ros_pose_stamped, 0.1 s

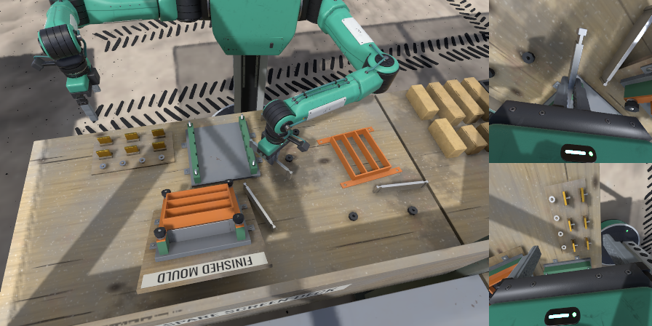R 539 -496 277, 0 0 -100, -98 -18 0, 110. L 643 53 123, 1 1 -100, 69 -72 0, 10. Base. Camera 1188 -58 953, -54 2 -84, 1 100 1
right_pose: {position: {x: 0.5386, y: -0.4962, z: 0.2772}, orientation: {x: 0.769, y: -0.639, z: 0.000, w: 0.001}}
right_gripper: {position: 0.1100}
left_pose: {position: {x: 0.6434, y: 0.0527, z: 0.1226}, orientation: {x: -0.927, y: -0.374, z: -0.007, w: 0.003}}
left_gripper: {position: 0.0097}
base: {forward: 0.0000, left: 0.0000, turn_left: 0.000}

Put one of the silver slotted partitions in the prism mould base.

right_pose: {position: {x: 0.5383, y: -0.4964, z: 0.2775}, orientation: {x: 0.769, y: -0.639, z: 0.000, w: 0.001}}
left_pose: {position: {x: 0.6034, y: 0.0171, z: 0.1246}, orientation: {x: -0.885, y: -0.465, z: -0.001, w: 0.001}}
left_gripper: {position: 0.0000}
base: {forward: -0.0001, left: 0.0000, turn_left: 0.000}
